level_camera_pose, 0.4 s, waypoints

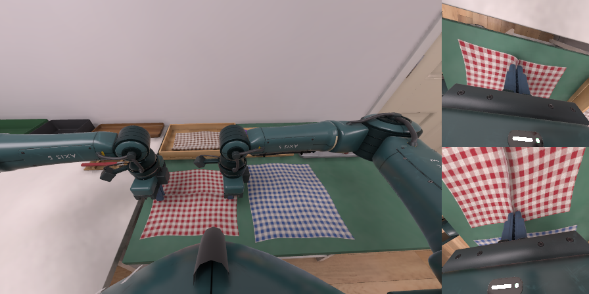R 29 412 245, 1 100 0, -5 0 100, 2. L -187 411 239, -1 100 0, -4 0 100, 2. Base. Camera 436, 0 66 75, 100 0 0
R507603311501600500495500600002 L453603310499600500496500600002 B500500500

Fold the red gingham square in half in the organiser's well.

R507593311501600500495500600000 L453593310499600500496500600000
